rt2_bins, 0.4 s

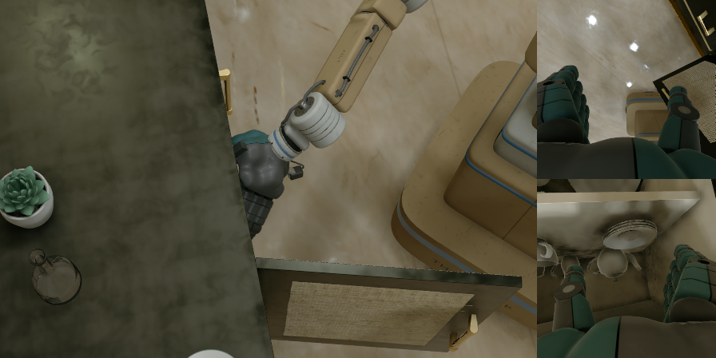R 570 -507 129, 72 -42 -56, 59 79 17, 156, tips 0 -96 181, 43 93 184, 14 93 184, -14 93 184, -43 93 184. L 675 241 250, 0 0 -100, 0 -100 0, 156, tips 0 97 180, 43 -93 183, 14 -93 183, -14 -93 183, -43 -93 183. Camera 960 -128 1653, -30 -19 -93, -56 83 1

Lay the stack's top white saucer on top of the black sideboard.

0 178 112 97 141 127 110 0 128 128 128 128 128 128 128 128 128 128 128 128 128 128 128 128 128 128 128 128 128 0 128 128 128 128 128 128 128 128 128 128 128 128 128 128 128
